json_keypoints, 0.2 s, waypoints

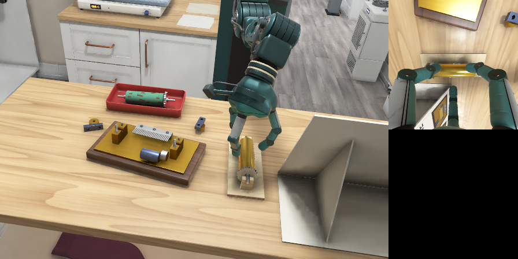R 544 178 78, 0 0 -100, -98 21 0, 58, tips 0 -37 152, 33 19 152, -32 19 153. Base. Camera 1190 301 576, -75 -29 -59, -40 92 6
{"arm": {"points": [543.5, 178.2, 198.1, 582.2, 169.7, 78.2, 505.8, 186.1, 77.9], "thumb": [0.0, -37.1, 152.4], "index": [32.6, 18.8, 152.5], "middle": [-32.4, 18.7, 152.8]}, "base": [0.0, 0.0, 0.000]}

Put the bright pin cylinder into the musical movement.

{"arm": {"points": [543.5, 177.3, 178.1, 582.3, 169.0, 58.3, 505.5, 184.8, 58.0], "index": [32.2, 18.8, 152.4], "middle": [-32.5, 18.3, 152.9]}, "base": [0.1, 0.0, 0.000]}
